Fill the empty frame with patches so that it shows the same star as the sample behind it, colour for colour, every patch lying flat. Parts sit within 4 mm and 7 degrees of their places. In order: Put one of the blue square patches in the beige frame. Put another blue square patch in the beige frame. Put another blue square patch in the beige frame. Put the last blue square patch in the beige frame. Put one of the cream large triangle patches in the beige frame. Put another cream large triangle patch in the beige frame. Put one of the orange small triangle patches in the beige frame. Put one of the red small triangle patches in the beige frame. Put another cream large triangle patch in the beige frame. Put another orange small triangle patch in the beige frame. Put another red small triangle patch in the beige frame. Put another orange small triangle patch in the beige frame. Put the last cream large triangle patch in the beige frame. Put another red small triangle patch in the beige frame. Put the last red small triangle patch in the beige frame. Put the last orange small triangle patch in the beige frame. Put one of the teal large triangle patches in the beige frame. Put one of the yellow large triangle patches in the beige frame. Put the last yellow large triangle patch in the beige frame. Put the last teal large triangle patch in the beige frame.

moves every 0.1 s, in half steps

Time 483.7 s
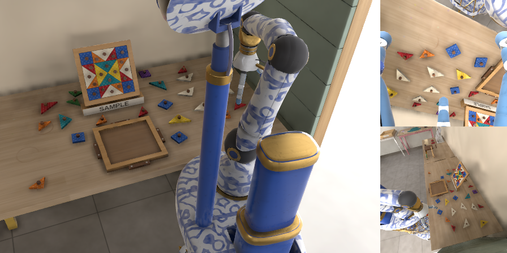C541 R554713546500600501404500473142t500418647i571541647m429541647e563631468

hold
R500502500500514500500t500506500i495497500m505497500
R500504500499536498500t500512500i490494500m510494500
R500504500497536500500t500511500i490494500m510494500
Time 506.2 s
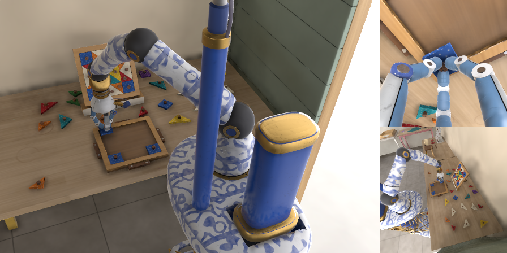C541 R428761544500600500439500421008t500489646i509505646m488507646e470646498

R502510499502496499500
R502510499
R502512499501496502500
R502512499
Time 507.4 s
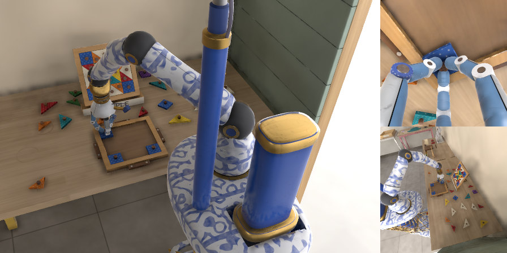C541 R427766544500600501442501419008t500489646i509505646m488507646e469649499

hold
R498502501t500505497i493496496m507496496
Rt500501500i499500500m501500500
Rt500499500i501500500m499500500
Rt500499500i501501500m498501500
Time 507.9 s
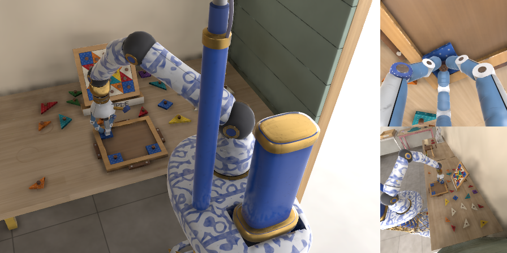C541 R427766544500600501442501419010t500487647i511506647m487507646e469649500

Rt500498499i501501499
Rt500498500i502501500m498501500
R500496500t500491500i508505500m493504500
R500490500t500491500i509506499m493504500
R502472499i507505500
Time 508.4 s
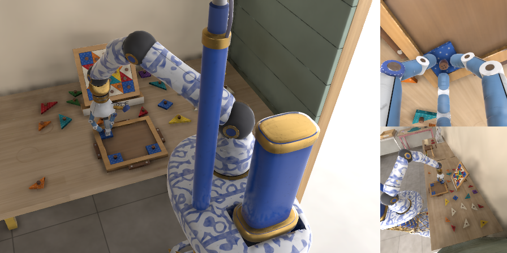C541 R427765544500600501442501419025t500480646i517510646m482510646e469649499

R504456502t500497500e510476487
R518458517
R537470532499498498500
R559484556
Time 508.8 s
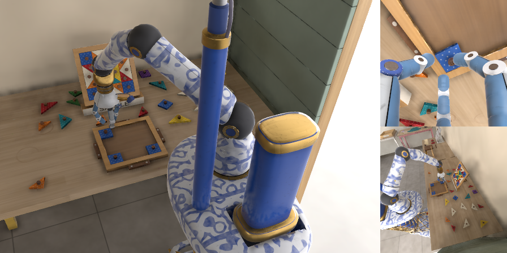C541 R433757549500600501442501418031t500477646i521512647m479512646e472644499

R577494573500496500500
R587500580e534490552
R588500581498496501500e534494552
R588498581500496500500
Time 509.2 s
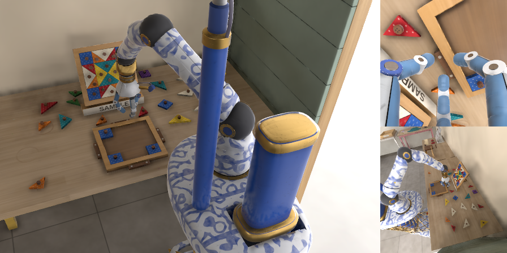C541 R451757566500600500444500417031t500477646i521512647m479512646e480641510

R588498581500496500500
R588500581500496500500
R588502581500496500500
R585508581501496502500e538516554
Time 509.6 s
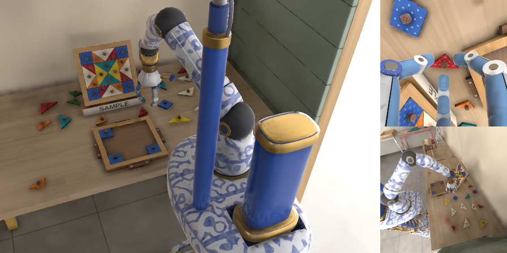C541 R469757581500600500447500415031t500477646i521512647m479512646e489642523

R583514578501496502500e534524552
R567520560
R544522539
R522514519502498499500
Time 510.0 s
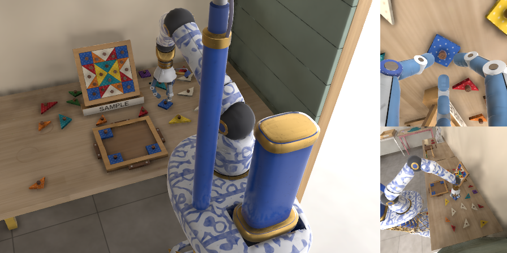C541 R483761594500600500448500414031t500477646i521512647m479512646e495647532

hold
hold
hold
hold
R498518501t500502500i498498500m502499500
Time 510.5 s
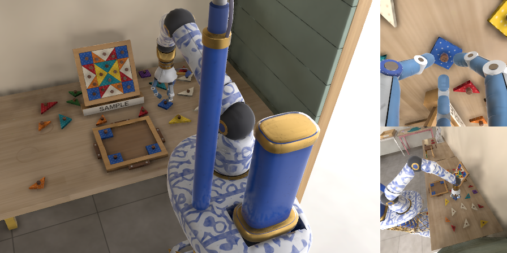C541 R484761595500600500449500414031t500477646i521512647m479512646e496648533

R498536501t500504500i496497500m504498500
R498534501i496497500
R500520500t500504500i495497500m504498500
Rt500504500i495497500m504498500
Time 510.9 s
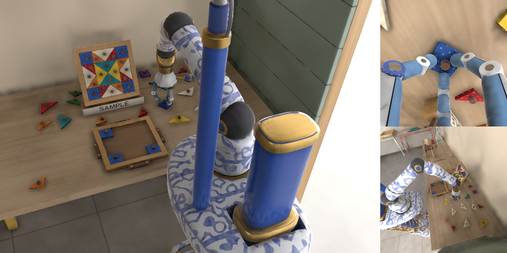C541 R484767595500600500449500414024t500480646i517510647m482510646e495651535

R500502497t500504500i495497500m504498500
Rt500504500i495497499m504498500
R500500500t500504500i495497499m504498500
Rt500504500i495498500m504498500
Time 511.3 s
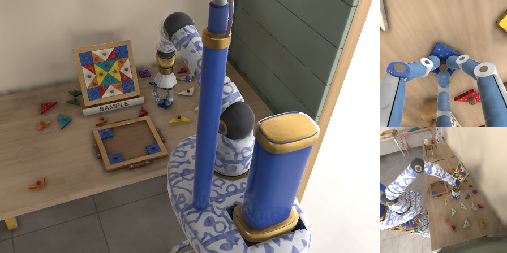C541 R484768595500600500449500414012t500486646i511506646m487508647e495652535

R500498500t500504500i498499500m504497500
R500492500t500502499i497498498m503498498
R500482500t500505497i492495495m508495495
R500470500t500509494i487492491m513492491
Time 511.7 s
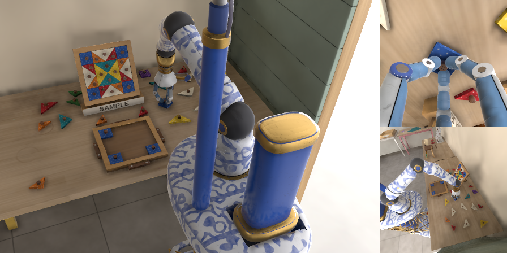C541 R484766595500600500449500414009t500487646i510505646m488507647e495650535

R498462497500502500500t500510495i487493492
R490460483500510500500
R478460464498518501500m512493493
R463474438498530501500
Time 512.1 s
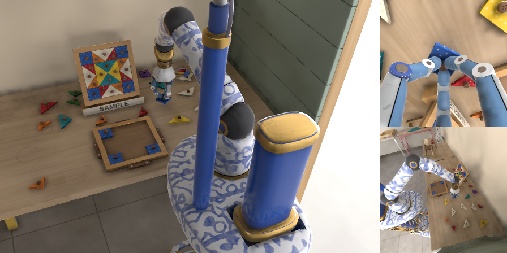C541 R482759592500600501445500417008t500488646i510505646m489507646e495644529

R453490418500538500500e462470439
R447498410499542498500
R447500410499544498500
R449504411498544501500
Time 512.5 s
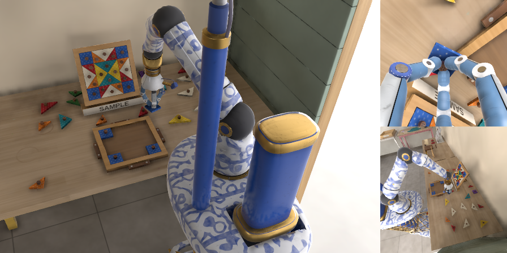C541 R470757573499600501421500439008t500488646i510505646m489507646e487638516

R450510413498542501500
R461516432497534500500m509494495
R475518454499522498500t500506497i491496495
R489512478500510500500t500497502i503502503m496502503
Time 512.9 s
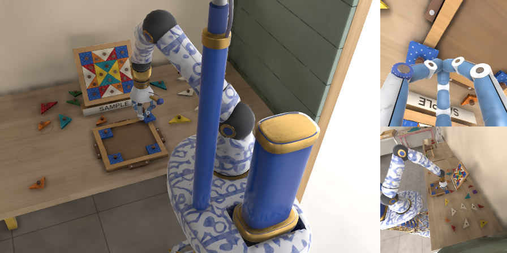C541 R461760558498600501408499461000t500492644i506502644m494503644e482637507

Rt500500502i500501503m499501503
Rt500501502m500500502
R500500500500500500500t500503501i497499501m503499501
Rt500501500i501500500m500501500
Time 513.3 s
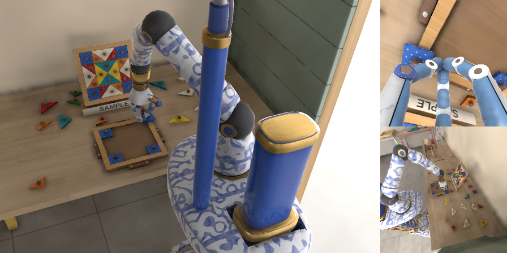C541 R461760557498600501408499462001t500491647i507504647m492504647e481637506

R494490485500496500500t500493500i507504500m494504500
R485476464500492500500t500487499i512507499m489506499
R473476433499486498500t500486500i513507500m488507500
R462488406499480498500
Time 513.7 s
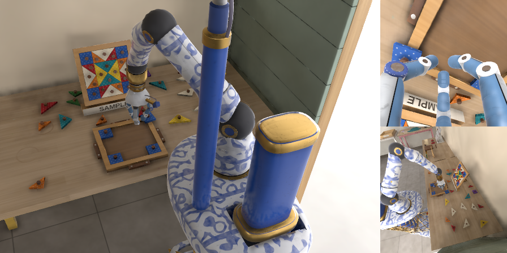C541 R457757550498600501410499457022t500480646i516509646m484509646e482633501

R454498392500476497500i505503500
R453500388500474497500
R453500388499474498500e488494434
R456502391499476498500e488498437
